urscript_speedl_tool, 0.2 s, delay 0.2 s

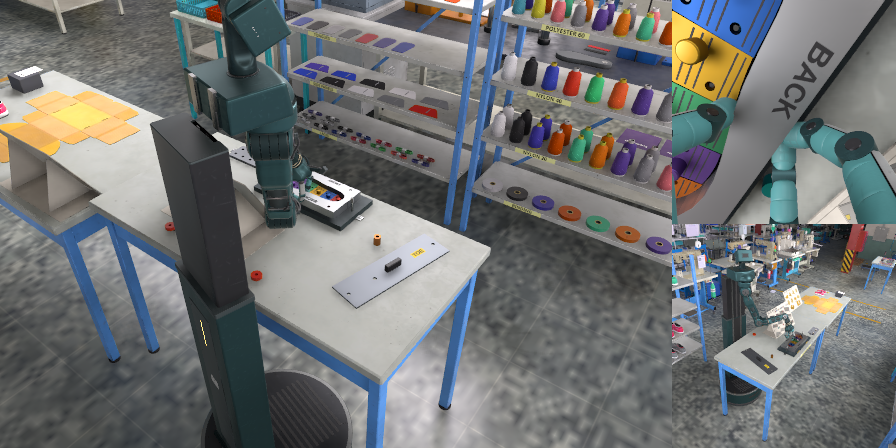R -141 1155 1607, 0 100 0, -60 0 -80, 21, tips 0 -45 152, 5 3 150, -5 3 151. Base. Camera 1204, -1 62 78, 100 1 0

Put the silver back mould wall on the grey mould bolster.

speedl(in_tool([0.000, 0.000, 0.000, 0.00, 0.00, 0.00]), a=5)
rq_move(183)
set_thumb([0.000, 0.000, 0.000])
set_index([0.000, 0.000, 0.000])
set_middle([0.000, 0.000, 0.000])
set_base([0.000, 0.000, 0.00])
